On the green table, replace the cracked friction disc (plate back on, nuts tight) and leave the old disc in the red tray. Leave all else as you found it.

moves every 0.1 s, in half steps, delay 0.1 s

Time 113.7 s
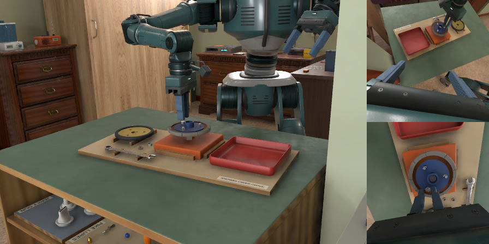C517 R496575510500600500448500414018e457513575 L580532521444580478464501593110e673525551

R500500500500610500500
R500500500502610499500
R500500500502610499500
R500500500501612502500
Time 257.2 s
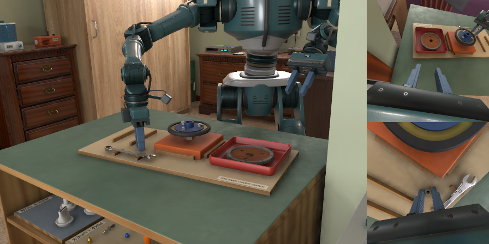C517 R464594503500600500530500405020e459521576 L577560515450571450430500571036e676537560

hold
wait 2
R500492500500498500500
R500480500500494500500
R500460500500484500500
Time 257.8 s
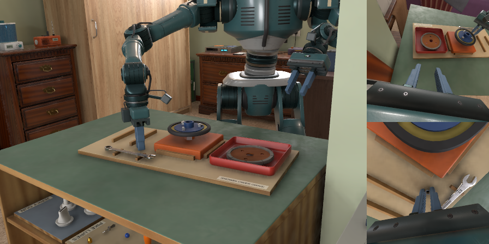C517 R464594503500600500530500405012e458521576 L577560515450571450430500571036e676537560

R502442499500474500500
R508428498500462500500
R519424496500454500500
R539438491500450500500
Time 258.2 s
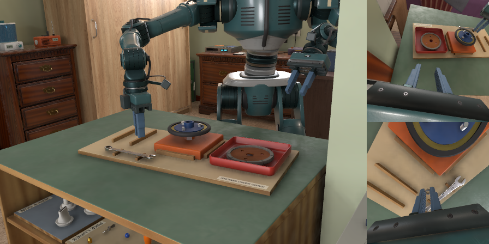C517 R465582502500600500548500412012e456516577 L577560515450571450430500571036e676537560

R561456485502448499500
R581478480502446499500
R592490478500448500500
R588496480500452500500
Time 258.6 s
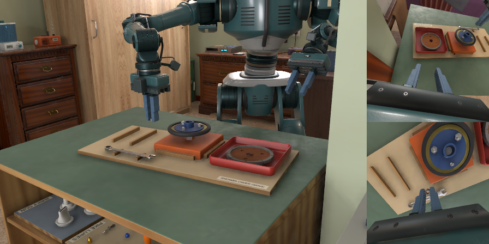C517 R477572499501600500578500437012e459513572 L577560515450571450430500571036e676537560

R578498482500460500500
R556500485500472500500
R536500490500482500500
R516498495499490498500
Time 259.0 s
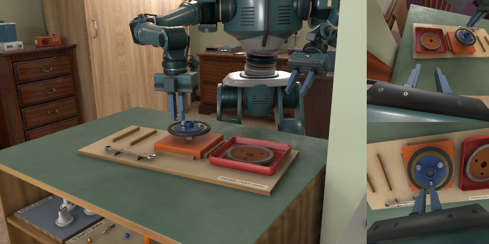C517 R493572495500600501593500463012e466513565 L577560515450571450430500571036e676537560

hold
R500500500
hold
hold
hold
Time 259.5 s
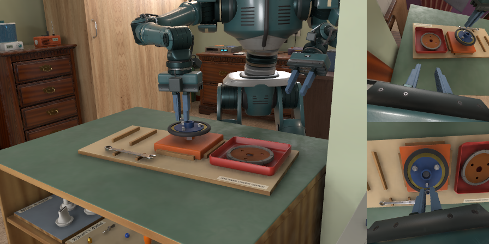C517 R495571495501600500594499467012e466513564 L577560515450571450430500571036e676537560

R499506503
R499514505501498502500
R500522507
R501524506
R500522504
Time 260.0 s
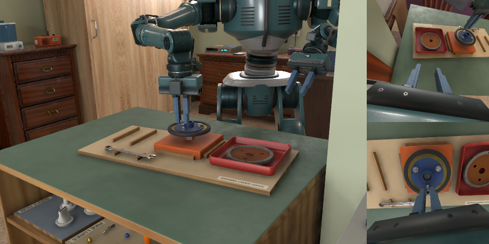C517 R495574496500600501595500468012e466514565 L577560515450571450430500571036e676537560

R500518500
R500512500
R500508500
R499508498498500501500
